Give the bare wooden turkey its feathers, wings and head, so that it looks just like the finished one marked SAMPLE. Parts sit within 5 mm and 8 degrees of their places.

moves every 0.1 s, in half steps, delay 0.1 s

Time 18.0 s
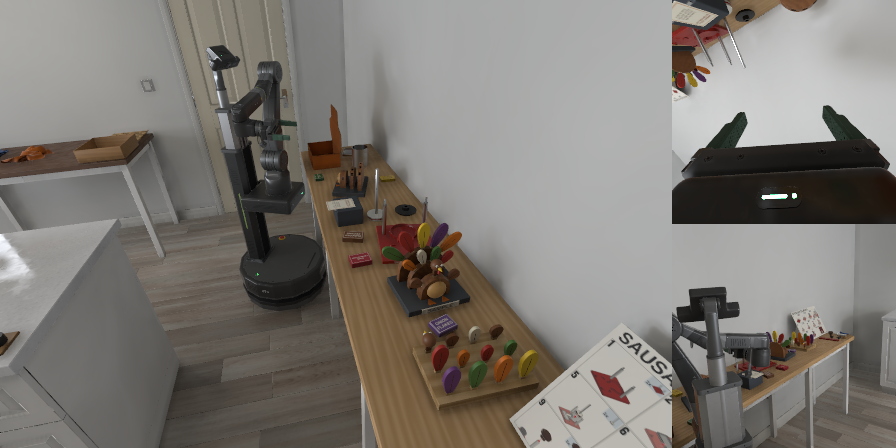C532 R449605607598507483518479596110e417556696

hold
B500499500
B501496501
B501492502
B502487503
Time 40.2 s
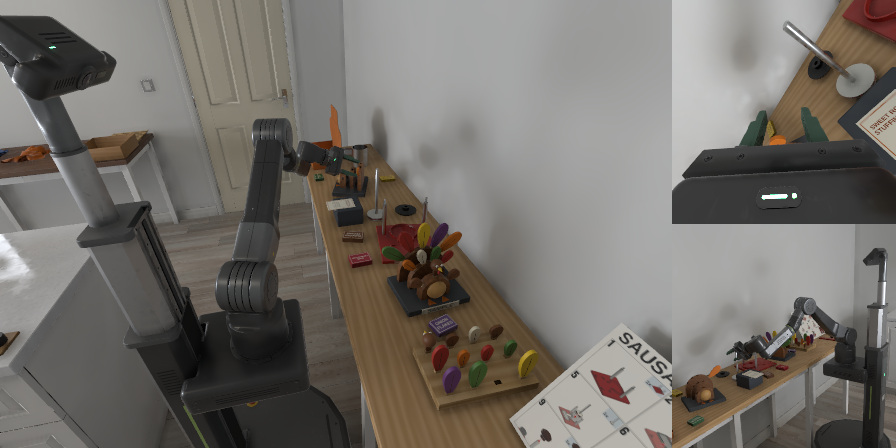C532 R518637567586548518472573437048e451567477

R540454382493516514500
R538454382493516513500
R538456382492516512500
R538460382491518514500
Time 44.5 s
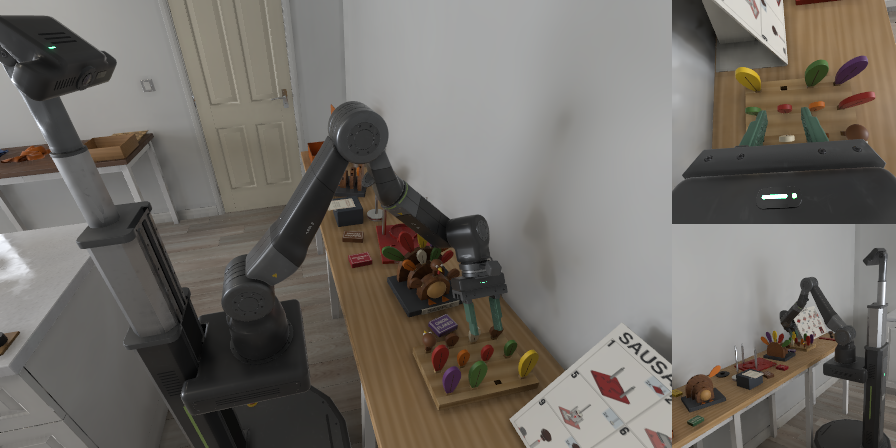C532 R578661374510581442402500482048e506550407

R500532483
R501542479
R503544480
R500538483
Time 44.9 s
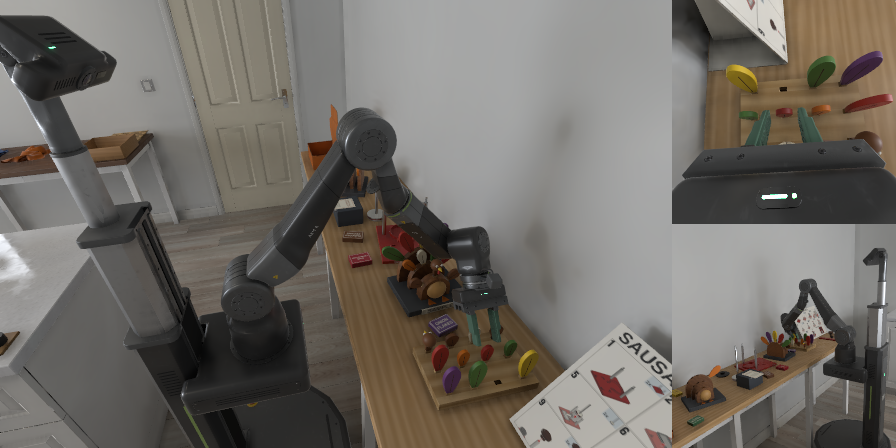C532 R578670370510581442402500483038e512554405

R500528487
R499514491
hold
hold
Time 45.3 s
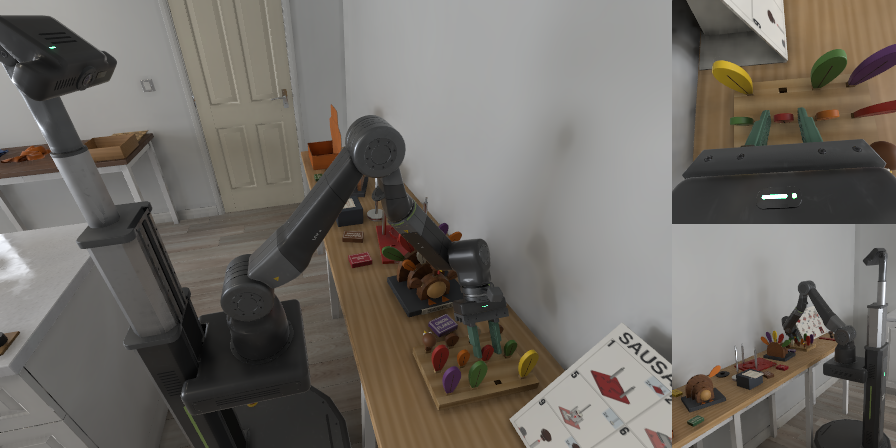C532 R579674368510581442402500483038e514556404

R497498501500502500500
hold
R500498500500500500500
hold
R498500499500500500461
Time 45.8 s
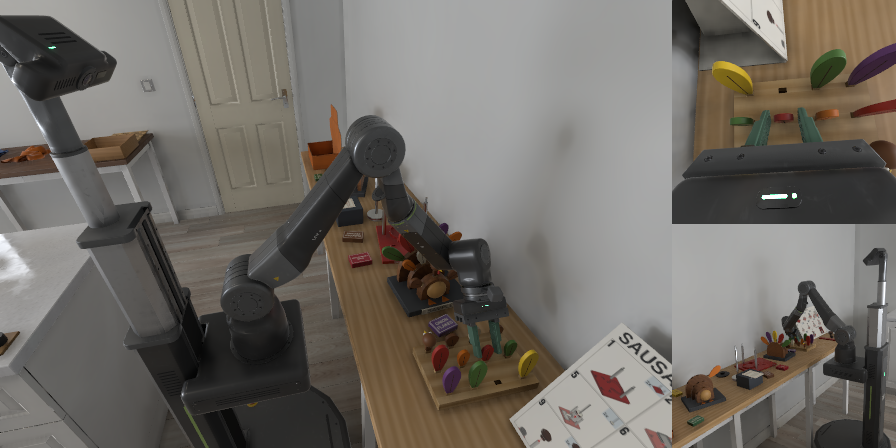C532 R579674368510581442401500483038e514556404

hold
hold
hold
hold
hold
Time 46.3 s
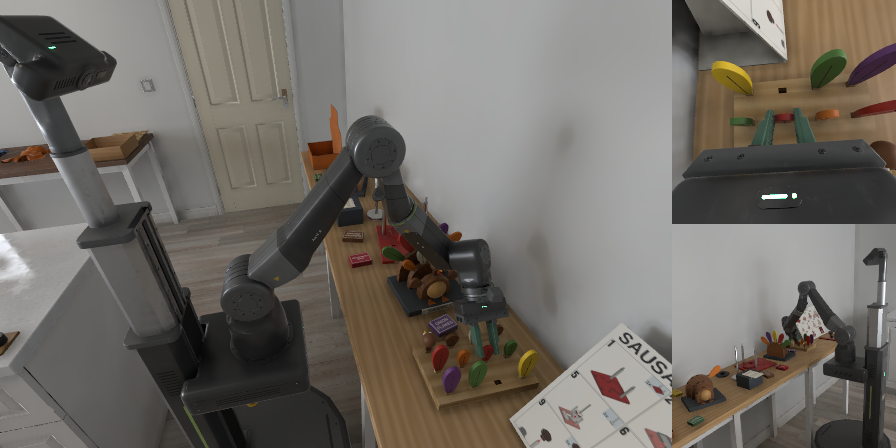C532 R579674368510581442401500483027e514556404

R497494501
R497472501
R499448504
R495426515503496497500
R491414531504492495500
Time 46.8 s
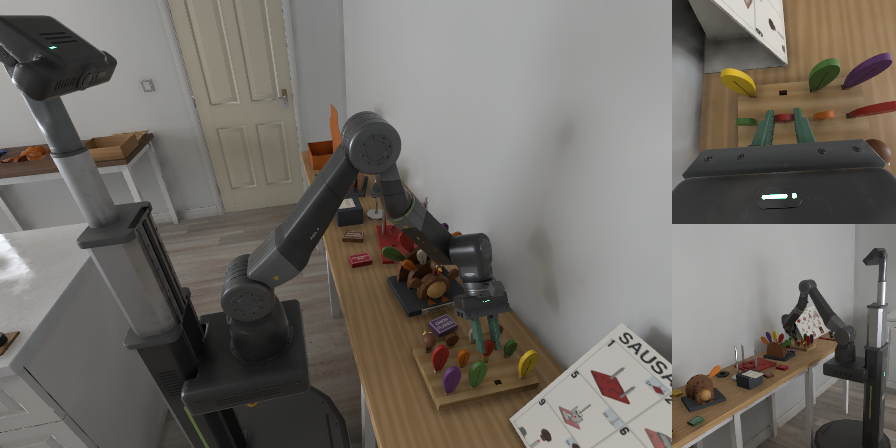C532 R578666369510581443402500483027e508551404

R483410553506488494500
R477412577506486494500
R473418594507484492500
R470426604509484493500
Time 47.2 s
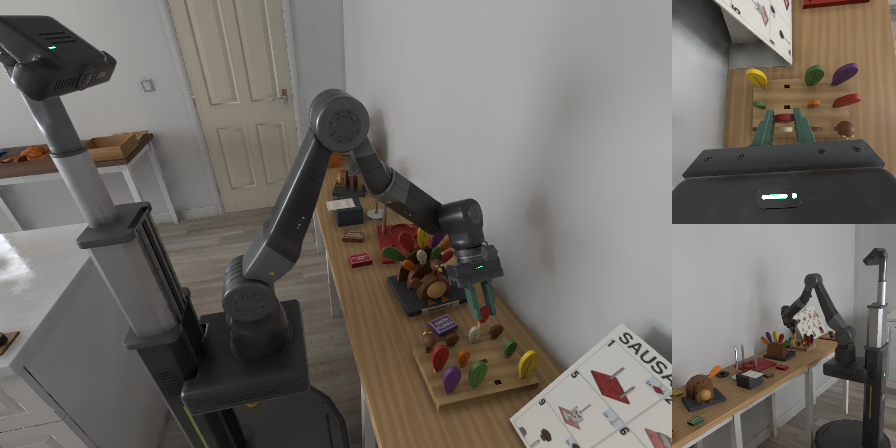C532 R575647383520583448404506473027e490539408

R469430606509484493500
R468432608509484493500
R467436611509484493500
R466438613509484493500
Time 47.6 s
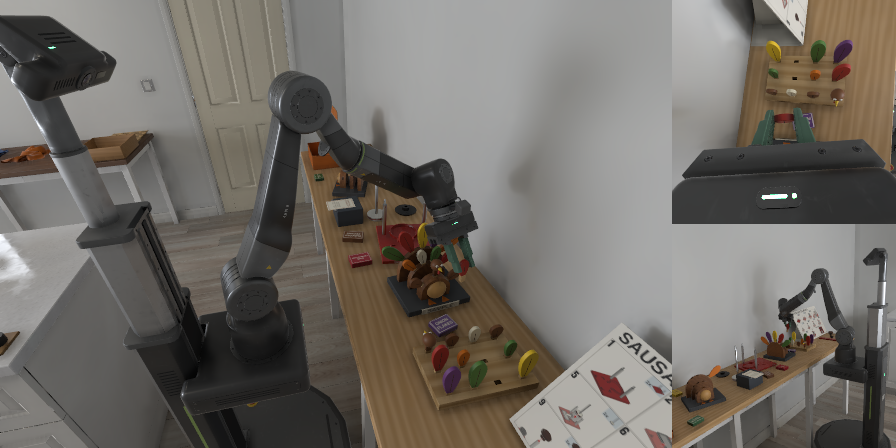C532 R568632406531584456409514462027e474533411

R466440613509484493500
R466444615509484493500
R462450618509484493500
R462456620509484493500
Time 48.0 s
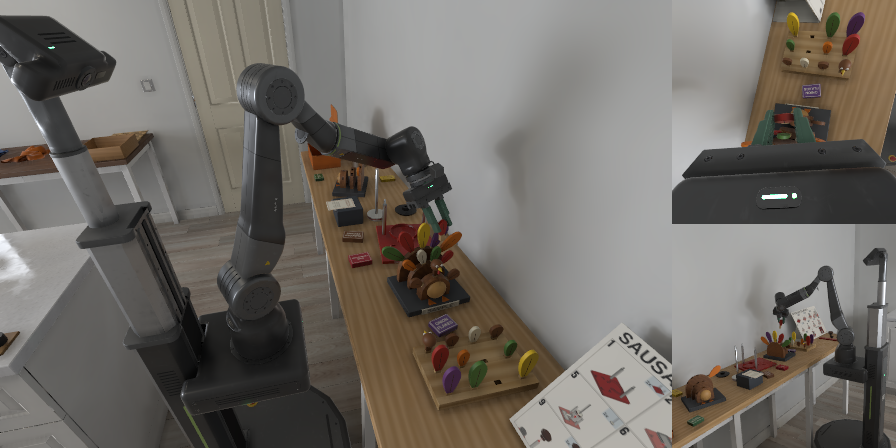C532 R561619432541584466415522452027e463530412

R461462622510484491500
R459468621510484491500
R458476623509484493500
R458482625509484493500
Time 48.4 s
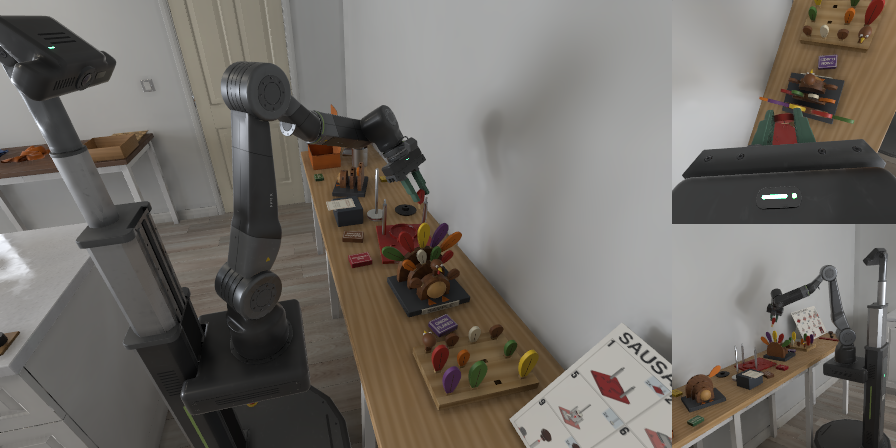C532 R552611458550583477423531444027e458530416

R455492626509484493500
R453498626511482493500
R453504626512482491500
R455510626510484491500
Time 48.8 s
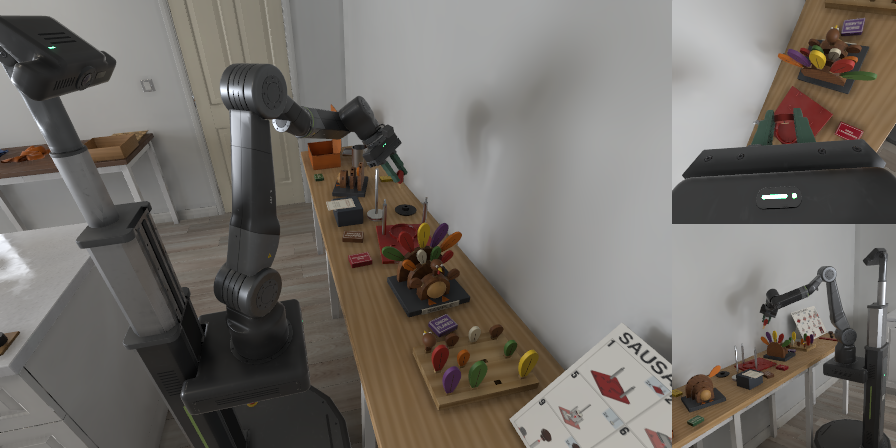C532 R542609486557581489433539437027e456532425

R455518626509484493500
R456524624509484493500
R457528623510482491500
R457532623510482491500
